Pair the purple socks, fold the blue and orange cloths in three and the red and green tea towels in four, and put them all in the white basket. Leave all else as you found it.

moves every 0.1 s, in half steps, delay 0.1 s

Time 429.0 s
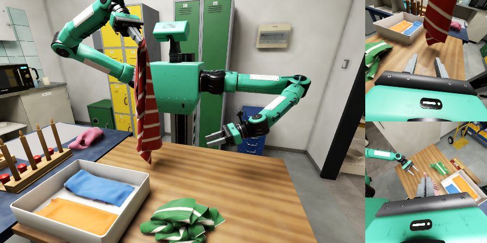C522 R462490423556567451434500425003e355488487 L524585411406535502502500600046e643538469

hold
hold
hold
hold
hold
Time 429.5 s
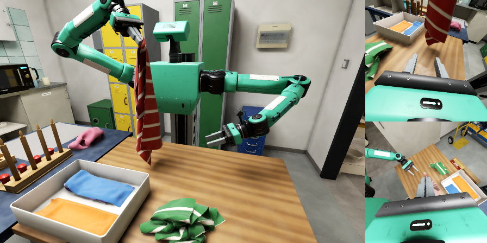C522 R462490423556567451434500425003e355488487 L524585411406535502502500600046e643538469

hold
hold
hold
hold
hold
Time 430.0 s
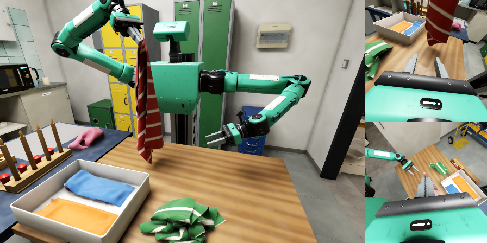C522 R462490423556567451434500425003e355488487 L524585411406535502502500600046e643538469

hold
hold
hold
hold
hold
hold
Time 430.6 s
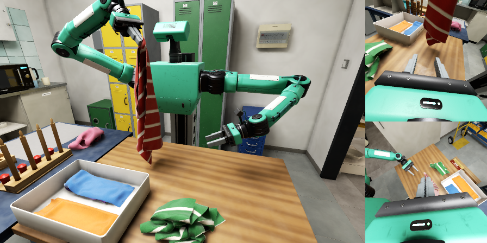C522 R462490423556567451434500425003e355488487 L524585411406535502502500600046e643538469

hold
hold
hold
hold
hold
hold
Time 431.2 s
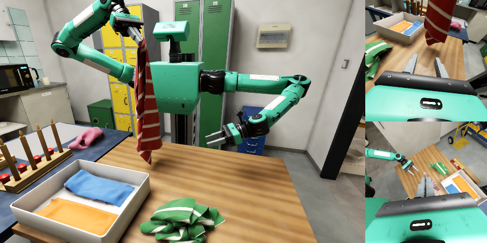C522 R462490423556567451434500425003e355488487 L524585411406535502502500600046e643538469

hold
hold
hold
hold
hold
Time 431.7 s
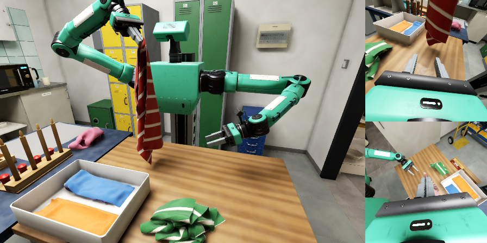C522 R462490423556567451434500425003e355488487 L524585411406535502502500600046e643538469

hold
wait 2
R499498504500494500500
R498498503500488500500 L498498503499502502500
R498498503501482503500 L495498504499504502500
R499498502502476504500 L493500503500504500500
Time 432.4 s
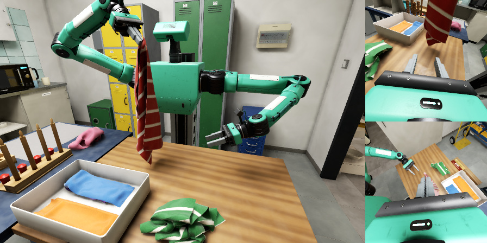C522 R463490423557567453437500422003e354489486 L524585411406534502502500600046e643538468

R499498502502472504500 L493498503500504500500
R499500502502468504500 L493498503500504500500
R498498503501468506500 L492498504500504500500
R498498503501468506500 L492500504500504500500
R499498504501468506500e515512471 L492500504500504500500
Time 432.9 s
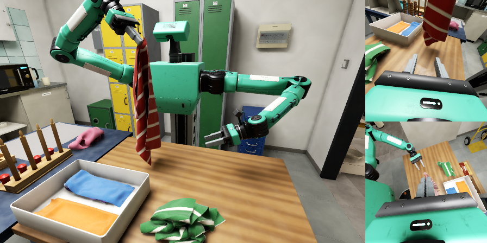C522 R462490422564571470459499409003e356495479 L523585411406534506506500600046e643539466

R499498504502468504500 L492498504500504500500
R499498504504468505500 L492498504500506500500
R498498503503468507500 L491500503
R498500503501468506500 L492500502498504499500
R498498503499468504500 L492498504498506499500
